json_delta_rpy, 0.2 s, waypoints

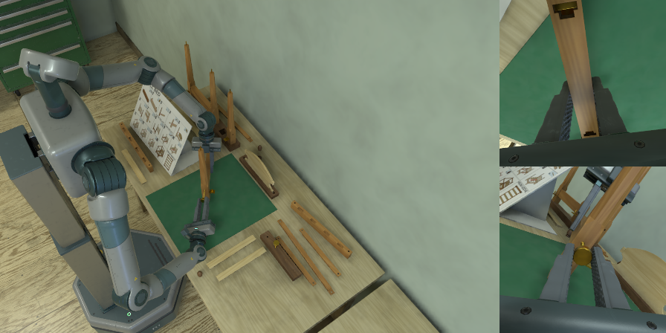R 421 -170 856, 61 80 0, 72 -54 44, 25. L 529 -28 848, -18 -25 -95, 80 -60 0, 26. Base. Camera 5 -1095 2448, 35 49 -80, 83 -56 2

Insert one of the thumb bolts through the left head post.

{"right": {"position": {"x": 4.8, "y": 5.8, "z": 0.0}, "grip": 0.12}, "left": {"position": {"x": -0.1, "y": 0.1, "z": 0.3}, "rotation": {"roll": 0.0, "pitch": -0.1, "yaw": 0.0}, "grip": 0.01}, "base": {"forward": -0.1, "left": 0.2, "turn_left": 0.0}}
